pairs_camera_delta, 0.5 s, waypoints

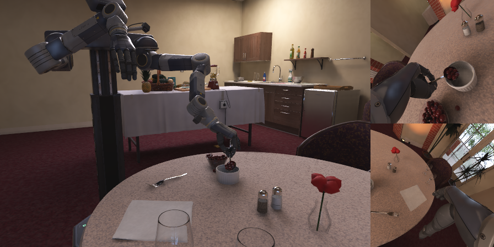R -185 -156 834, 1 98 20, 39 18 -90, 96, tips 15 -12 123, 21 106 124, 4 106 125, -13 107 122, -28 104 102. L 177 126 1032, 14 97 18, -93 6 37, 0, tips 21 -49 120, 21 -57 123, 8 -33 95, -11 -44 110, -28 -83 109. Camera 409, -1 -98 -20

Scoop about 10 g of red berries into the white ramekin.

R: position x=+0 y=+0 z=+0 | L: position x=-4 y=-11 z=-6 rotation rx=+11.1 ry=+2.4 rz=-12.8 thumb thumb_x=-2 thumb_y=-9 thumb_z=-4 index index_x=-1 index_y=+15 index_z=-7 middle middle_x=-3 middle_y=-10 middle_z=+11 ring ring_x=+1 ring_y=+8 ring_z=-5 little little_x=+0 little_y=+0 little_z=+0
